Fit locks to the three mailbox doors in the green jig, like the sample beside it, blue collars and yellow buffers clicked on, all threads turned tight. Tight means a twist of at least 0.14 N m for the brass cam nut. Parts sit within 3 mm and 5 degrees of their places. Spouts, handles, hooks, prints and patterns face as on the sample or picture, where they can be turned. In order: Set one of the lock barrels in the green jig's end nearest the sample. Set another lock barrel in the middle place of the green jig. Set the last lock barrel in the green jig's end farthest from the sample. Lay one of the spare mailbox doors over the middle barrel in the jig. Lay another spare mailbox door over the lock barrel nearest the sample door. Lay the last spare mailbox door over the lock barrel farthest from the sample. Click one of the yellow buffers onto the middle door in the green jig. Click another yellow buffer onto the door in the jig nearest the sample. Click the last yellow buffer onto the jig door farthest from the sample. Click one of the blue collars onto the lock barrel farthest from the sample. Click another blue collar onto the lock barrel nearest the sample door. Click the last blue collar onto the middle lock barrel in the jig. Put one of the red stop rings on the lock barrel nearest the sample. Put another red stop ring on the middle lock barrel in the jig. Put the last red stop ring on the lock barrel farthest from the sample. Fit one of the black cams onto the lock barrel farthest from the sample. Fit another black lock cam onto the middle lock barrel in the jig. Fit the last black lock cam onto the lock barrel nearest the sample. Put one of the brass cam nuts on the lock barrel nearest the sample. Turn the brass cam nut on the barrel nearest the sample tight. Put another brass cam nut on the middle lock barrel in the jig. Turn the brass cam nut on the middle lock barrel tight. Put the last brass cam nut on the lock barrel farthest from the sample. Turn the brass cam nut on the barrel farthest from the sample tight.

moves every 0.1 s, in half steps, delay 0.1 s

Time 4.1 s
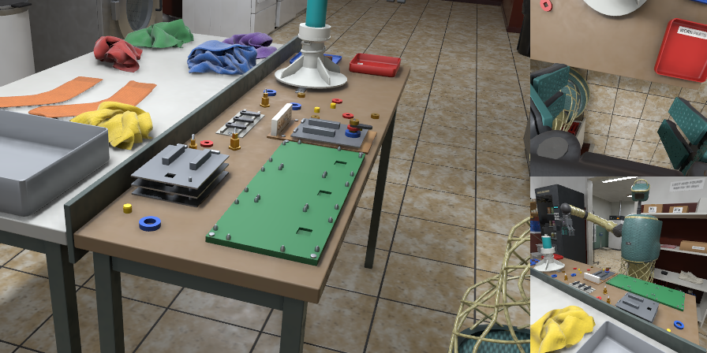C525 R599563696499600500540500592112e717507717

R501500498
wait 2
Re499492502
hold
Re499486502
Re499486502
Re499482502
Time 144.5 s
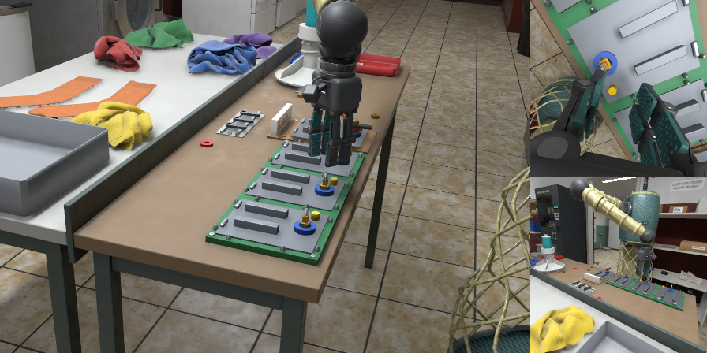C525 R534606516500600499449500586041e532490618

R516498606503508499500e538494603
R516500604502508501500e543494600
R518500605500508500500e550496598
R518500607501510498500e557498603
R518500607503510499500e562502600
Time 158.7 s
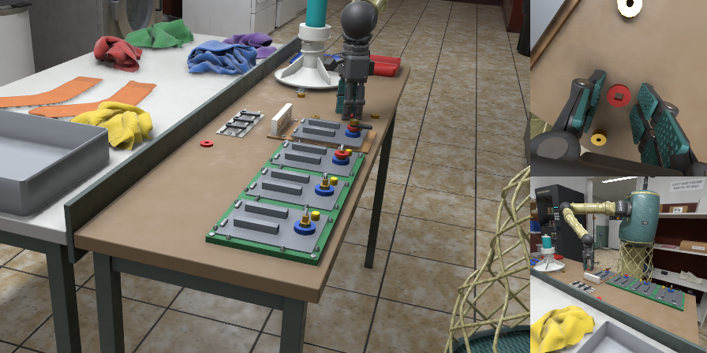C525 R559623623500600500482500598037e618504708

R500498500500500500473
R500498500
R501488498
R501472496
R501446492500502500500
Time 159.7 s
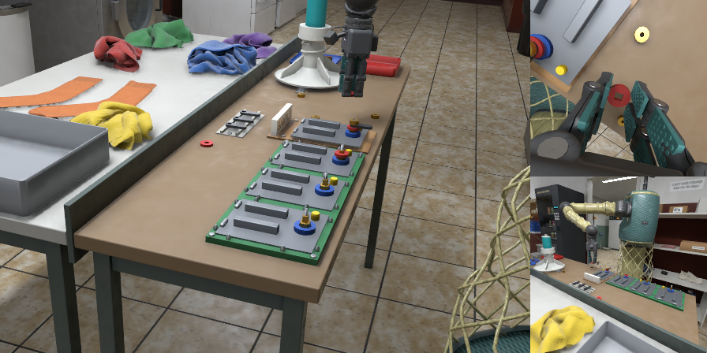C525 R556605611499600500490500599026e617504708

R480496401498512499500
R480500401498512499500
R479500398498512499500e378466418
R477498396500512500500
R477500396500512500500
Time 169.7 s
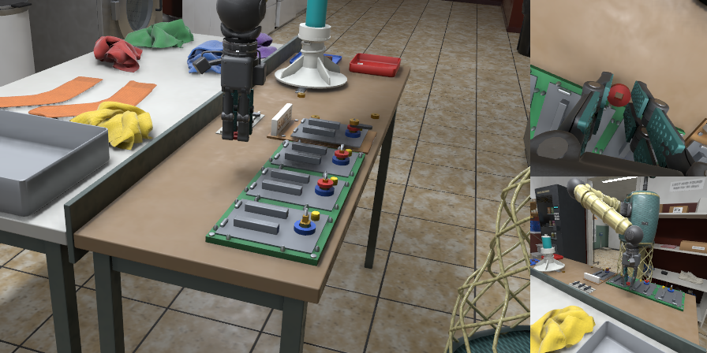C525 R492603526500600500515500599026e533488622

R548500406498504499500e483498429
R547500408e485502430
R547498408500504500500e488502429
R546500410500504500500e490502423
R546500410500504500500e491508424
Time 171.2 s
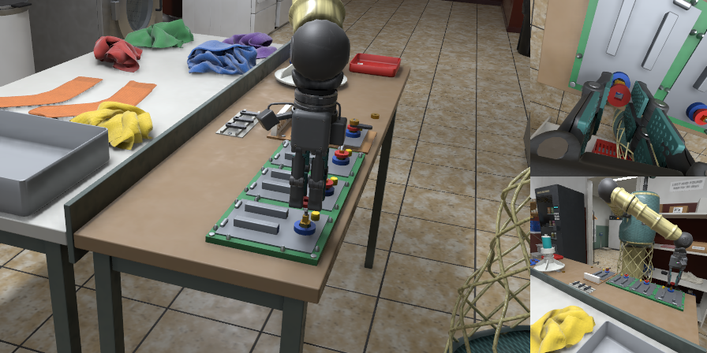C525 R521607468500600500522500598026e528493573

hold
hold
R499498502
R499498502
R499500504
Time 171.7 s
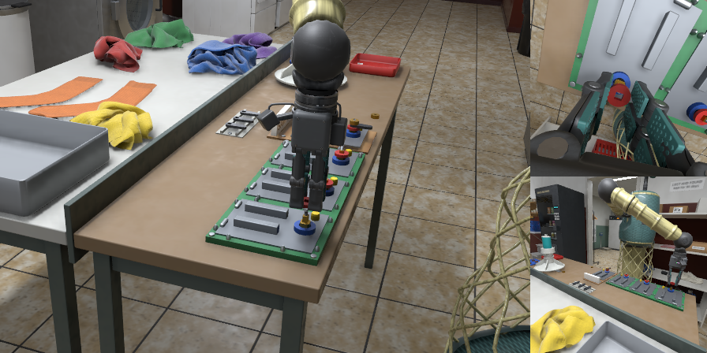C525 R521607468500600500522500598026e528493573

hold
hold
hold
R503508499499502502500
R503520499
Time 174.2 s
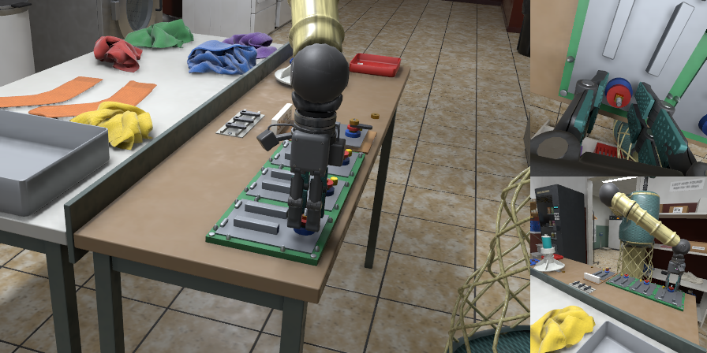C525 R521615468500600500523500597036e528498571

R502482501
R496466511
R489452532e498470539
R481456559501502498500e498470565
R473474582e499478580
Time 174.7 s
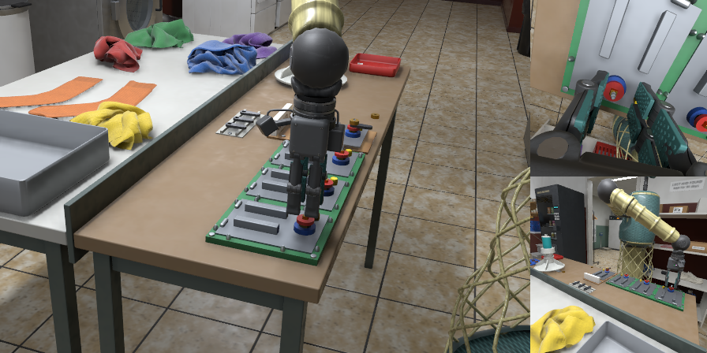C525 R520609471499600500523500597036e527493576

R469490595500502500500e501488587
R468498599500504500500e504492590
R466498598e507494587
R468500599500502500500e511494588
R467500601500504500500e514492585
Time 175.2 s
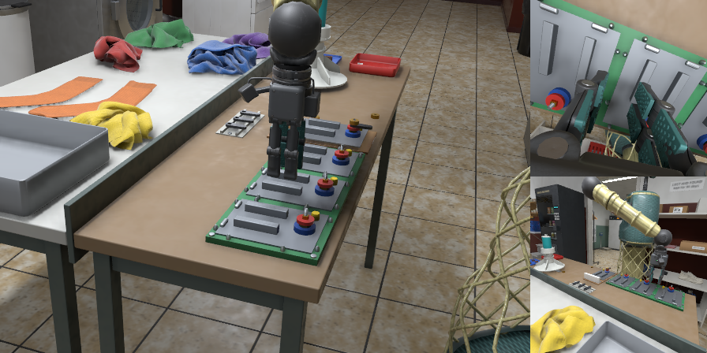C525 R512605496500600500525501597036e528489600

R467500601e518494586
R468498599503502499500e520494580
R468500599503502499500e523496579
R468498597502504501500e524498575
R468500599e526498574
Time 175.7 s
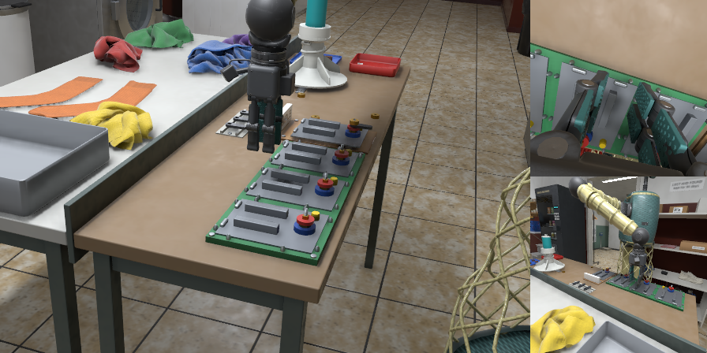C525 R503605524500600500528500596036e533487623

R468500599500502500500e529500573
R468500599500504500500e531502571
R468500599e533500568
R468500597502502501500e532504563
R468498597502504501500e533502559
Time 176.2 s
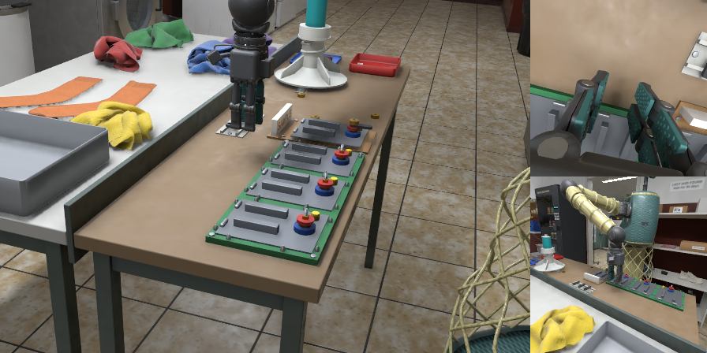C525 R494605552500600499531501595036e542487644

R468500599e533502555
R466500596500502500500e533506553
R469500589500502500500e529508545
R474506578e524508535
R479510563502502501500e517508525
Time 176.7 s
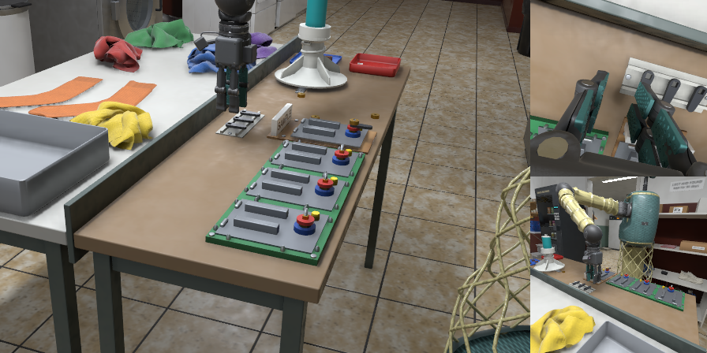C525 R485605579500600500533500594036e551489659

R486514542
R493514521
R498510508
hold
R501498498500500500500
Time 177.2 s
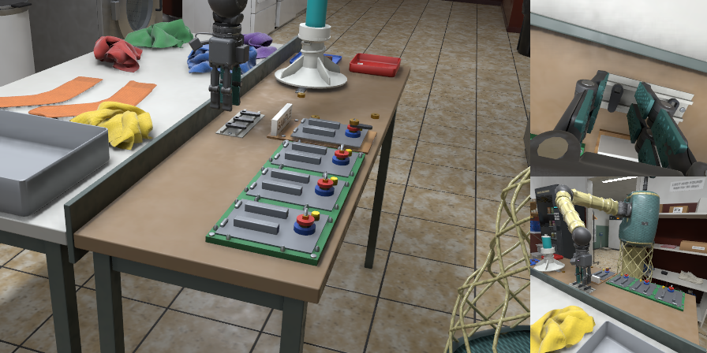C525 R481609589500600500534500594036e554490663

hold
hold
R501500498
R501502498500500500495
R500512500
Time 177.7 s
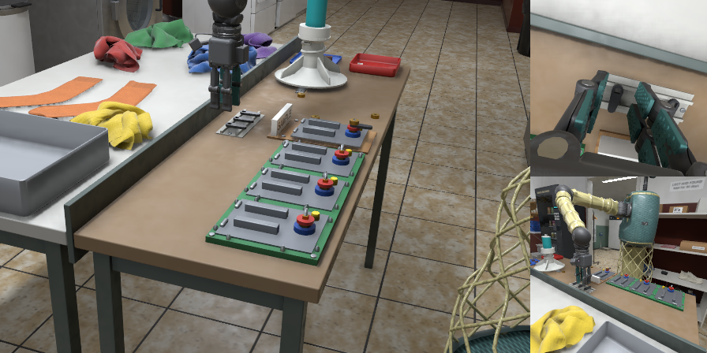C525 R481609589500600500534500594036e554490663

R500524500500502500500
R502538501
R502548501
R501540503e492522491
R499522502
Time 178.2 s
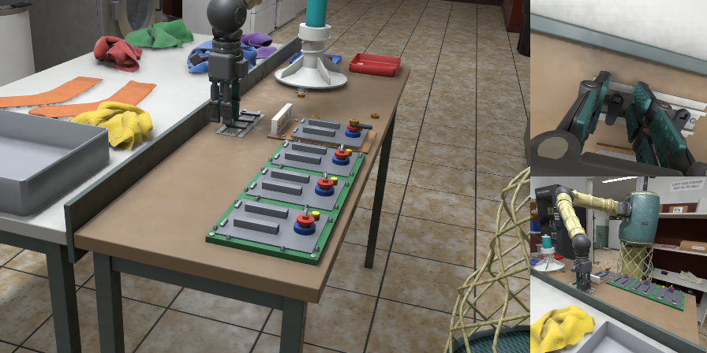C525 R481618590500600500535500594031e551493660

R502508501
hold
hold
hold
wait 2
R501498498
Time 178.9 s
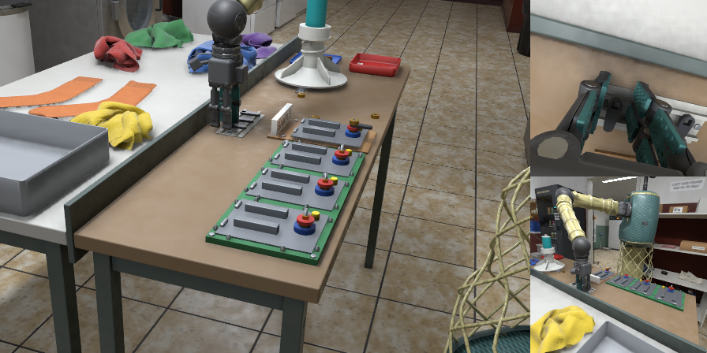C525 R481620590500600500535500594031e551495660

hold
R501498498
hold
hold
R501498498500502500469
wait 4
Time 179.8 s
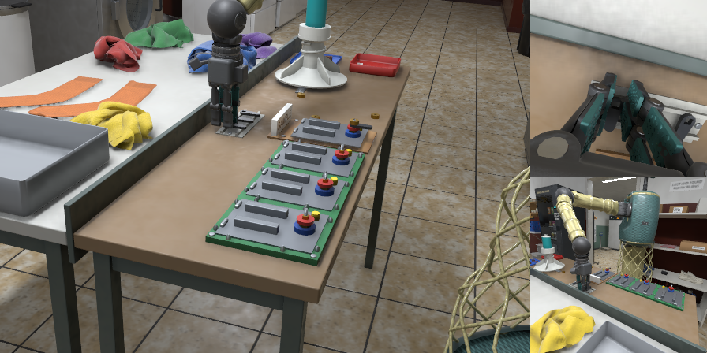C525 R481620590500600500535500593017e551495660

hold
R500492500
R500480500
R502458492
R506434481e508474509
R514430458500498500500e502476501
R523444430e489474482
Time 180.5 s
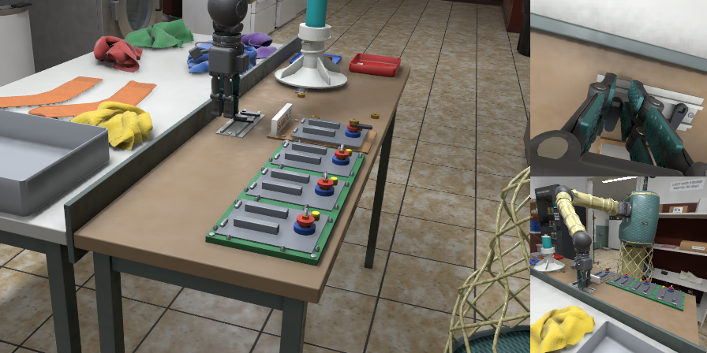C525 R481611588500600500536500593017e553491662

R528464408e473480460
R531484399e466492449
R532496397500498500500e466494445
R534500397e464494438
R534498397e464498436
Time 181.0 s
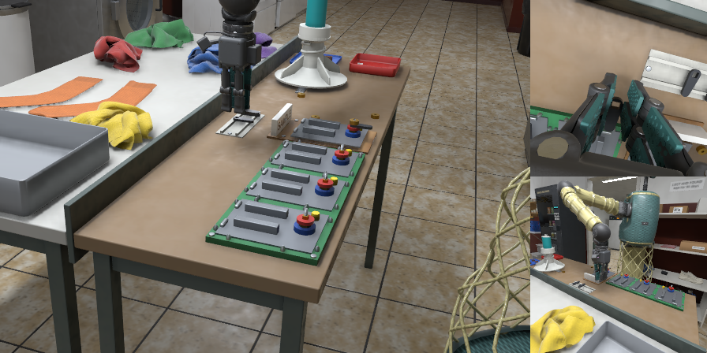C525 R489603564500600500534500594017e546486651

R532498397500498500500e465500434
R534500397e467500432
R532500395e467500422
R532500395498498499500e469500420
R534498395e472502419
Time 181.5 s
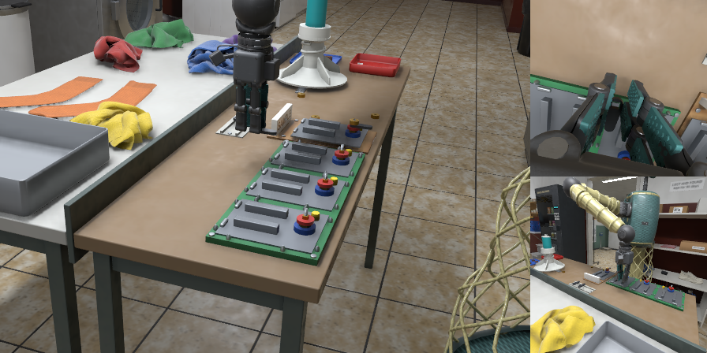C525 R498603536500600501533500594017e537486632

R534498397e476500420
R534500397e478504419
R531500399500498500500e481506418
R531500401e483508417
R531498399e486508413
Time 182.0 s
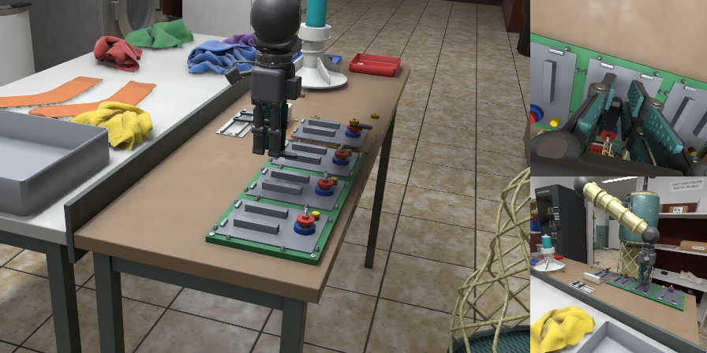C525 R507603507500600500532500595017e530487609

R533498399e490508415
R532502401e493508411
R531502405500498500500e496510415
R526504416e499514426
R520510433
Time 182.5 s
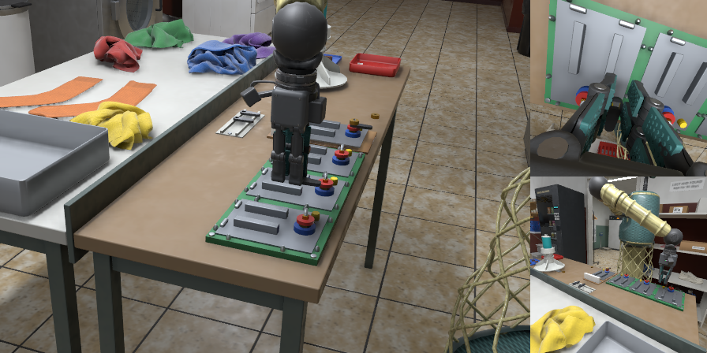C525 R515603480500600501531499595017e527489584

R515514454
R508514475497500501500
R506510489
R503504497
hold
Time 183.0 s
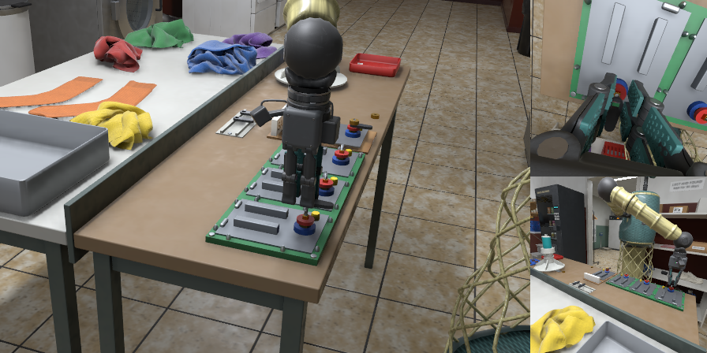C525 R518607469500600500531500595017e528492573

R500500500
hold
R499500502
hold
R499500504
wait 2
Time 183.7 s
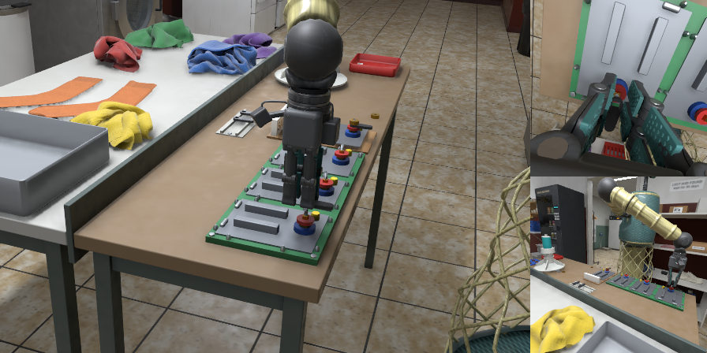C525 R518607469500600500531500595017e528492574

hold
R500508500500502500500
R500518500500504500500
R500522500500504500500e499518496
R500518500500504500500e499520502
R502514501e500510500
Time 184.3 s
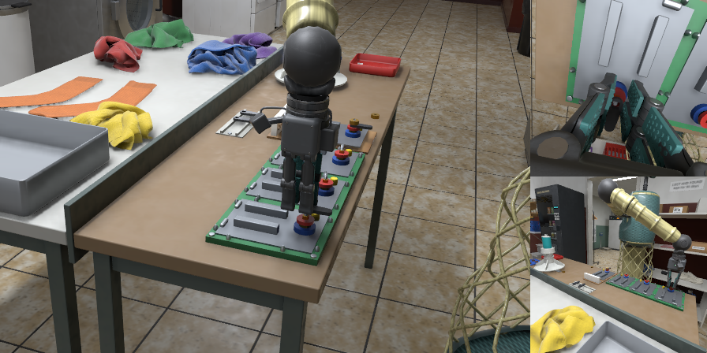C525 R518610469500600500533500594017e528494573

R502512501e500508500
R501508498
R500510500
R500506500
hold
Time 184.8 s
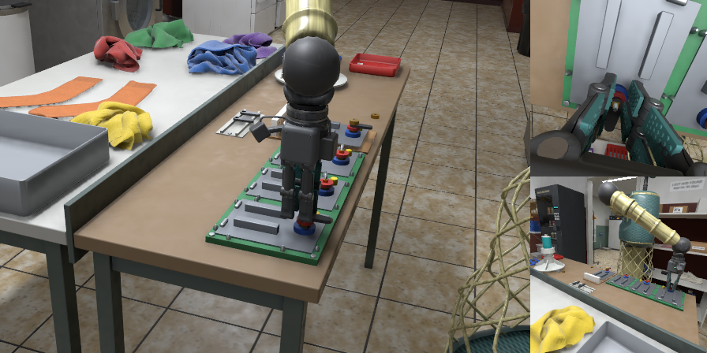C525 R518614469500600500534500594017e528496573

hold
R500502500500500500513
hold
hold
hold
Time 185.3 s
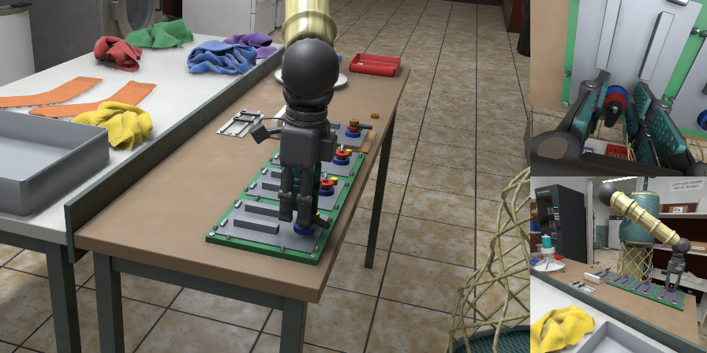C525 R518614469500600500534500594031e528497573

R503490499
R503478499
R495468515
R487462546e498474552
R481466576e498472575
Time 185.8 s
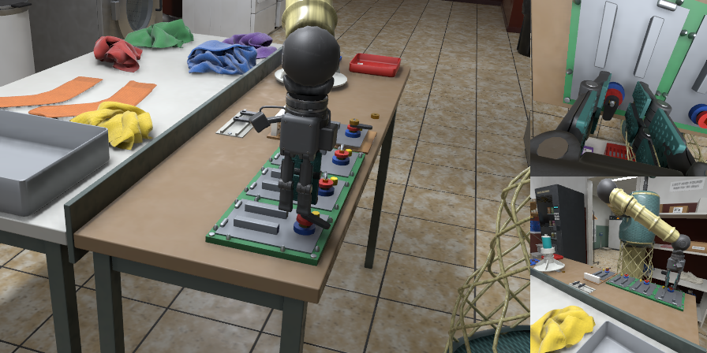C525 R518609472500600500534500594031e527493574

R475480595e501476587
R475494601500498500500e504490592
R475498603e507492593
R471498606e512488592
R473500607e514496591
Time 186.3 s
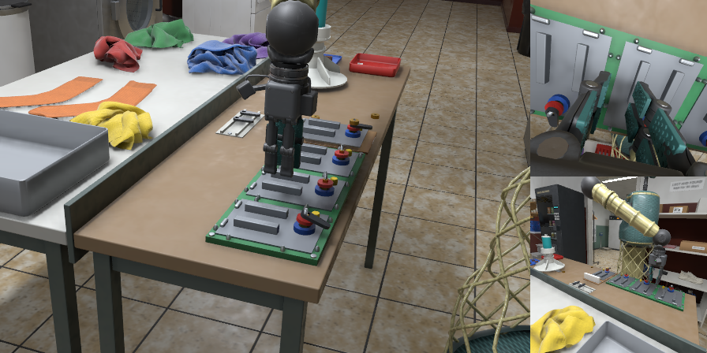C525 R511605498499600499533501594031e528488598

R473500607e518498592
R473500607503498499500e522492587
R474500605e526494588
R473498603e528498587
R474500605500498500500e531496584
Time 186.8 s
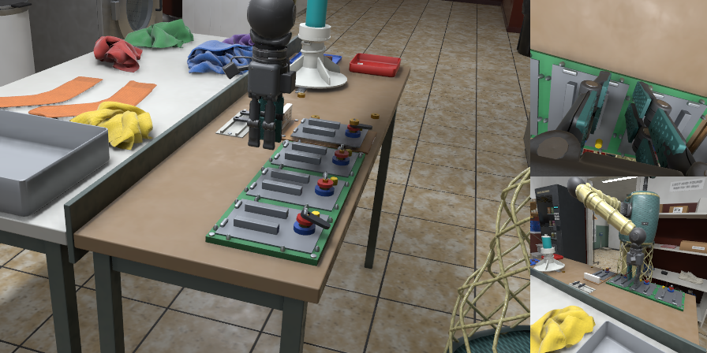C525 R503605528500600500532500595031e534487624

R474502605e533496578
R473498603e536498577
R473498603e537500573
R474500605e540502572
R474500605502498501500e539506567
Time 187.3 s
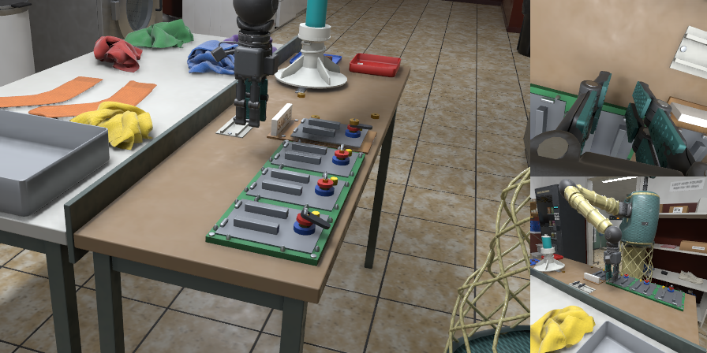C525 R496605557500600499531501595031e543486646

R474498605e540504564
R473500603e541502560
R473502601e541506555
R475500597500498500500e538510550
R478504585e534508543
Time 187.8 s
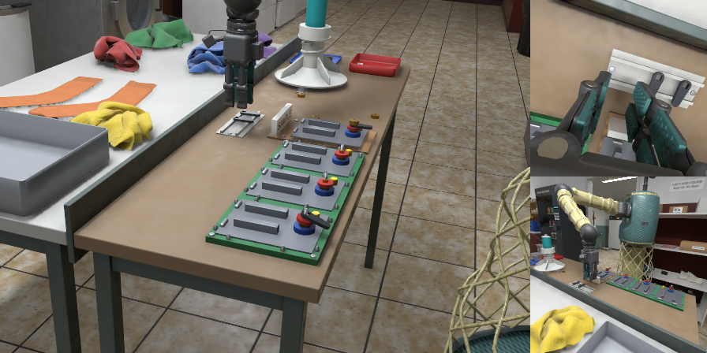C525 R489605586500600500530500595031e555488664

R484510568e524508529
R487512546
R494514525
R499510510
R501504503
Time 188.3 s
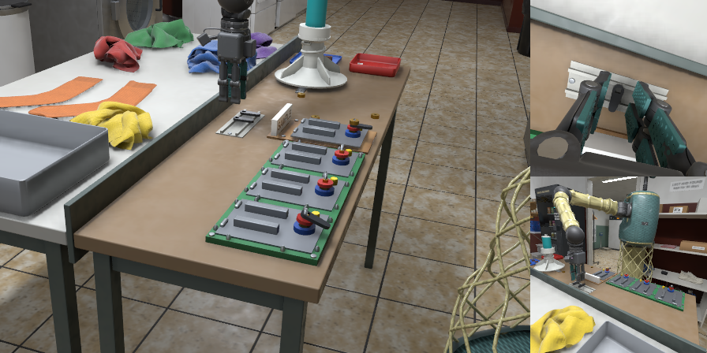C525 R485609601500600499529501596031e561490671

hold
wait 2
R499498496
R499502497
R500512500
R502524501500502500500
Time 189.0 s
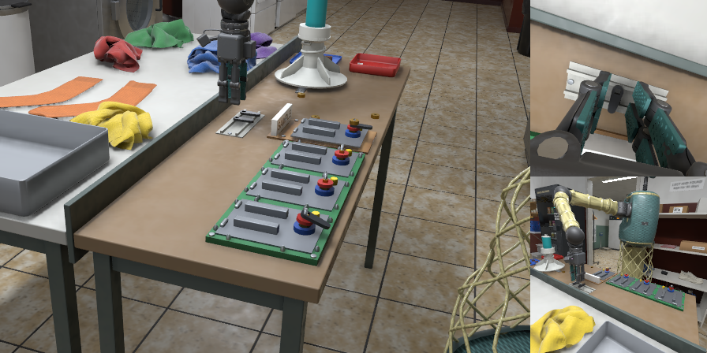C525 R485609601500600500529500596031e560490671

R502538501
R500548500500502500500
R501538503e490522491
R500522500
R502510501
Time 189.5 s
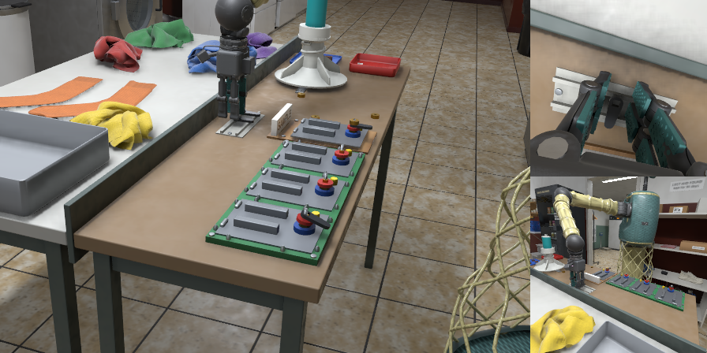C525 R485619601500600500531500595031e558494668

hold
hold
hold
hold
R501498496
hold
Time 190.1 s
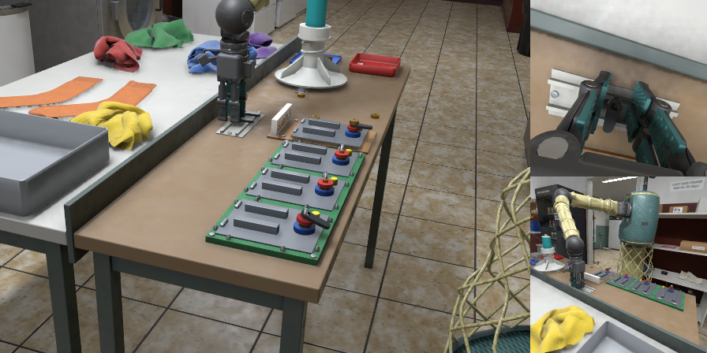C525 R485620601500600500531500595031e557495668

R501498496
hold
hold
R502498501500500500469
hold
R501498498
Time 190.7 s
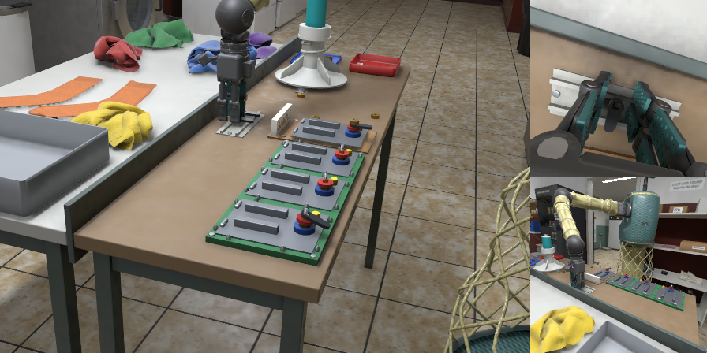C525 R485620601500600500531500595030e557494668

hold
R501496498
R501486498
R501470496
R506444487
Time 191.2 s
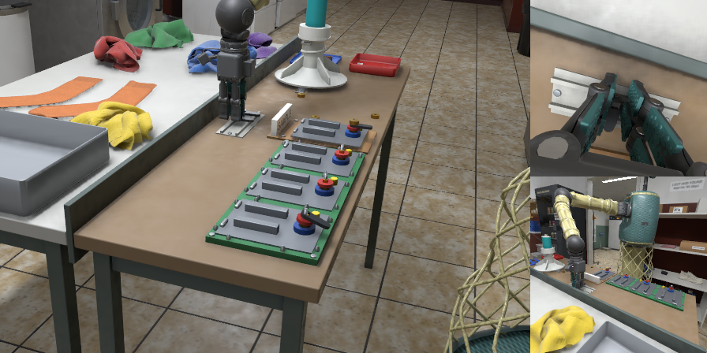C525 R485619601500600500531500595018e558494668

R514428471e513474513
R527434444e501474498
R539456418e485478480
R544478405e473484466
R546492399e464492455
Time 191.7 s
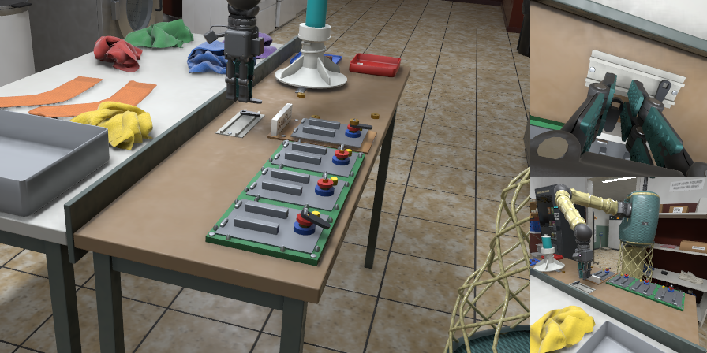C525 R491604589500600500531500595018e558487668

R548498400e466496455
R547500402500502500500e462498448
R547500402e462496443
R548498400e462492441
R550500400e461498433
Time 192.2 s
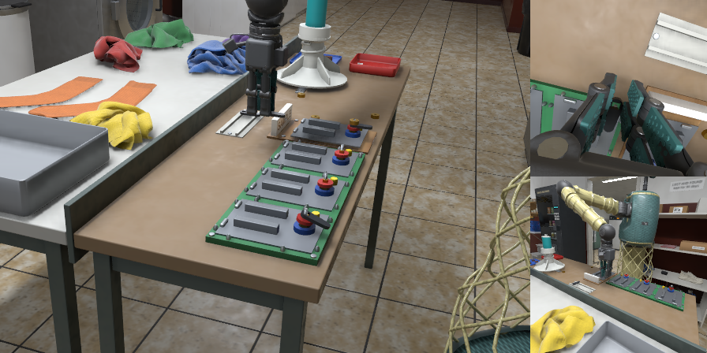C525 R503603562500600501532500595018e548485655

R548498398e462496431
R546500399e463500427
R546498399e466500426
R548500400e466502417
R547500402e469502416
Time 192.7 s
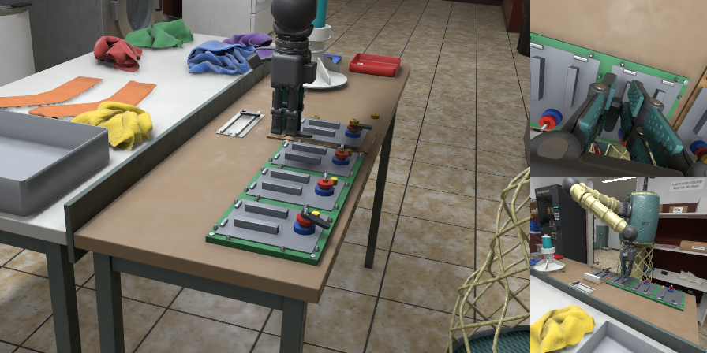C525 R516603534500600501532500595018e538485635

R546500406e473504422
R543502413e477506423
R535508425e481508429
R528512442e486512445
R518514464
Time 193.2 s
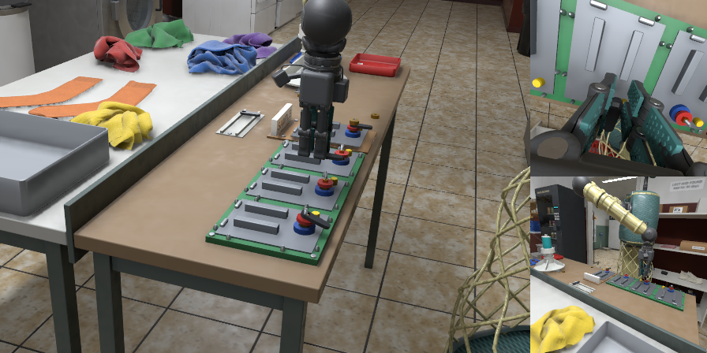C525 R527604510500600501532499595018e531486612

R508514484
hold
hold
hold
R503500499
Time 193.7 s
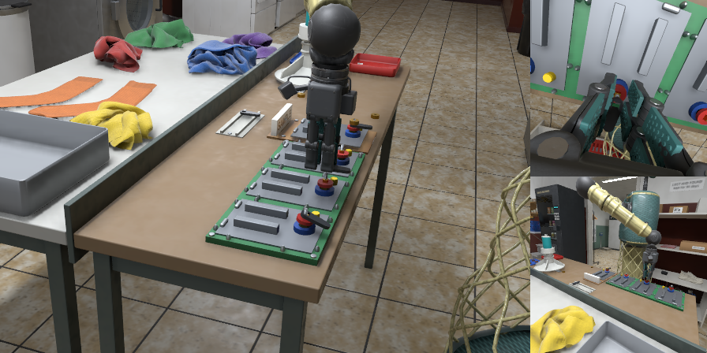C525 R530607505500600500532500595018e529488607

hold
R499510502500502500500
R499518502
R499520502
R500518500
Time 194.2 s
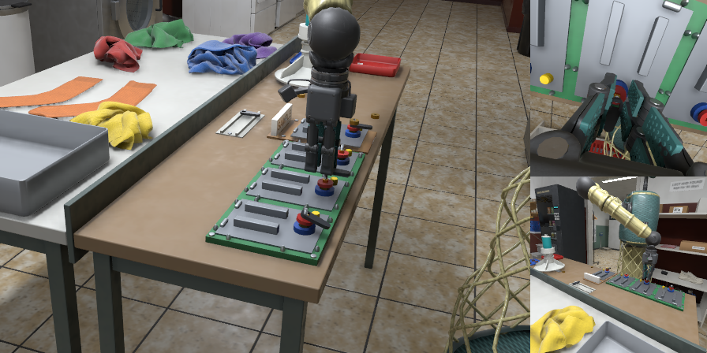C525 R530609505500600500532500595018e529489606

R501514498
R501512498
R500510500
R500508500e500510506
R500508500
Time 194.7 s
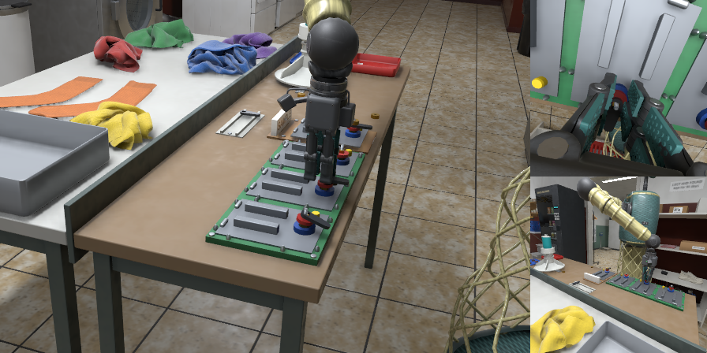C525 R530613505500600500532500595018e529490605

hold
R501500498
hold
hold
hold
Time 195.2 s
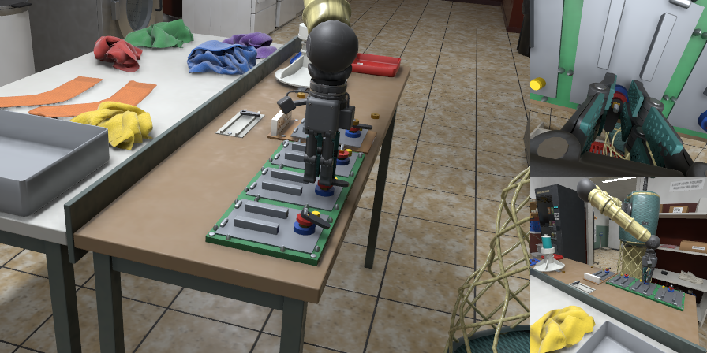C525 R530614505500600500532500595018e529492606

R500500500500500500513
hold
hold
hold
R502494501
R502482501
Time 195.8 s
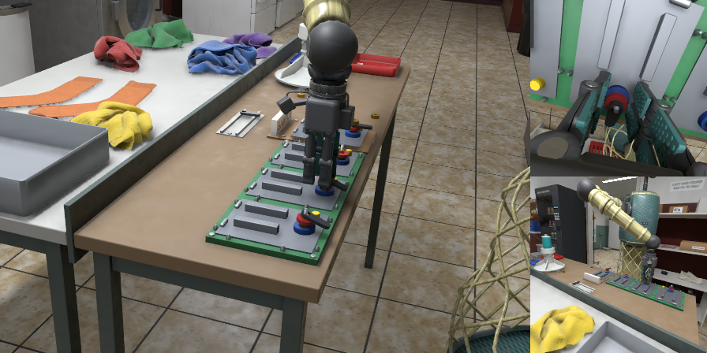C525 R529614505500600500532500595031e529492606

R496468511
R486460535e510474545
R476464561e517478571
R469478582e523486585
R463492593500498500500e526490587
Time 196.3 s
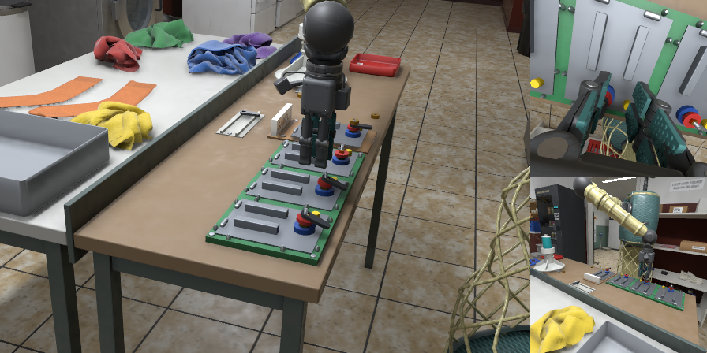C525 R527606512500600500532500595031e531487615

R462498595e529494585
R464500596e531496580
R464498596500498500500e535498581
R464500598e537500580
R464500598e538500571
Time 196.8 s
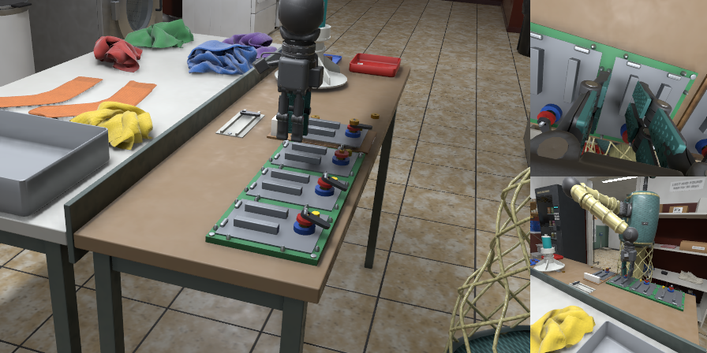C525 R517605539500600499531501595031e540485639

R464500596502498501500e540502572
R462498595e540504566
R463498593e541502562
R465500594e541506560
R464500596502498501500e541506555
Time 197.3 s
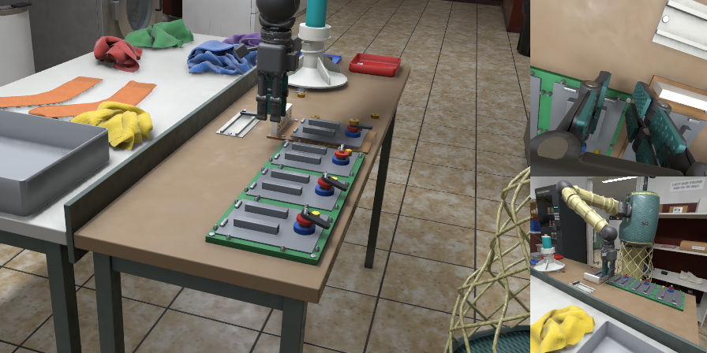C525 R507605566500600500530501595031e551486658

R462500595e540504551
R463500593500498500500e541508549
R463498593e538508544
R466500592e536508539
R468502586502498501500e530506531
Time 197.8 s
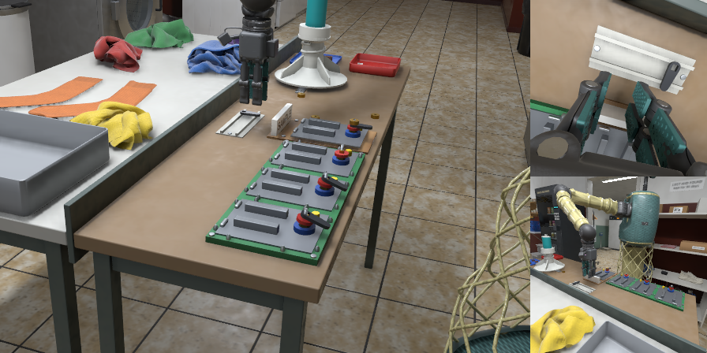C525 R496605592500600499528501596031e562488673

R471506575e524510525
R476510560
R485512539
R494514519
R498510508
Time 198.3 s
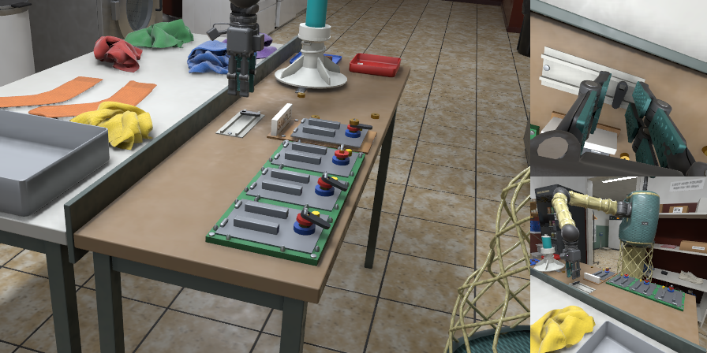C525 R489607611500600500527500596031e568490679

hold
hold
hold
hold
R501512498500502500500
R500526500500504500500
